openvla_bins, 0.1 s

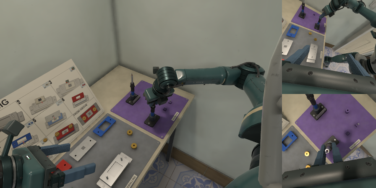R 55 39 785, -15 45 88, 90 -30 31, 18. L -158 155 436, 66 5 75, 73 19 -65, 110. Base. Camera 693, 0 -73 -69

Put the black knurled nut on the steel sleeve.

128 129 128 128 128 128 0 128 128 128 128 128 128 255 128 128 128
